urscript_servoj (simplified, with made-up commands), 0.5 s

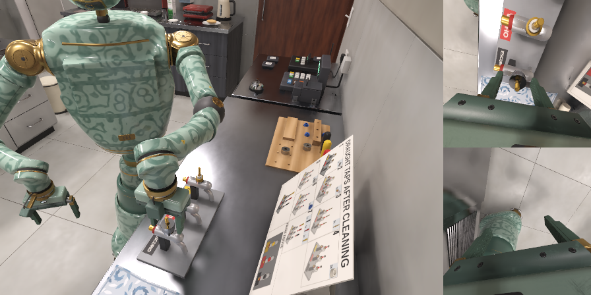R joints 18 47 -45 116 77 -109 84, 327 -250 822, 0 0 -100, 0 -100 0, 110. L joints 75 10 -56 57 104 -130 -127, 589 117 1025, 0 -1 -100, 52 85 -1, 57. Torso joints 391. Base. Camera 987 142 1561, -76 20 -61, 24 97 2
right: servoj([0.3193, 0.8129, -0.7820, 2.0247, 1.3446, -1.9070, 1.4684])
right: rq_move(0)
left: servoj([1.3121, 0.1714, -0.9701, 0.9966, 1.8078, -2.2647, -2.2205])
left: rq_move(122)
set_torso([0.391])
set_base([0.000, 0.000, 0.0000])

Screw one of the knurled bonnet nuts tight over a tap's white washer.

right: servoj([0.3189, 0.8132, -0.7816, 2.0244, 1.3445, -1.9061, 1.4674])
left: servoj([1.3619, 0.1969, -1.0833, 0.9923, 1.8629, -2.1832, -1.0371])
